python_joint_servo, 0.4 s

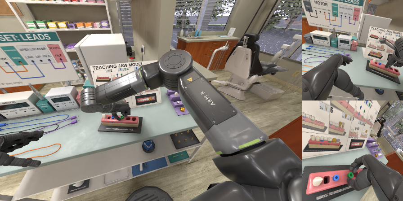R joints 108 0 -113 86 85 -98 141, 479 -9 76, -1 0 -100, 52 -86 -1, 23, tips 15 28 124, 24 66 125, 6 66 125, -10 40 65, -22 39 59. L joints 86 104 -83 141 79 -35 74, 356 267 172, 18 -68 -71, -97 -26 0, 96, tips 15 12 123, 21 -106 124, 4 -106 125, -13 -107 122, -28 -104 102. Torso joints 293. Base. Head -21 39. Camera 91 -27 512, 70 -27 -66, -35 -94 2
right.servo_j([1.881, 0.006, -1.970, 1.498, 1.477, -1.703, 2.453])
right.gripper.move(0.023)
right.move_thumb(0.015, 0.028, 0.124)
right.move_index(0.024, 0.066, 0.125)
right.move_middle(0.006, 0.066, 0.125)
right.move_ring(-0.010, 0.040, 0.065)
right.move_little(-0.022, 0.039, 0.059)
left.servo_j([1.498, 1.815, -1.440, 2.455, 1.386, -0.609, 1.293])
left.gripper.move(0.096)
left.move_thumb(0.015, 0.012, 0.123)
left.move_index(0.021, -0.106, 0.124)
left.move_middle(0.004, -0.106, 0.125)
left.move_ring(-0.013, -0.107, 0.122)
left.move_little(-0.028, -0.104, 0.102)
torso.move(0.293)
base.move(0.000, 0.000, 0.000)
head.move(-0.359, 0.688)

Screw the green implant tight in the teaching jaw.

right.servo_j([1.926, 0.283, -1.991, 1.868, 1.099, -1.247, 1.800])
right.move_thumb(0.014, 0.028, 0.124)
right.move_little(-0.021, 0.039, 0.060)
left.servo_j([1.498, 1.816, -1.440, 2.454, 1.388, -0.608, 1.291])
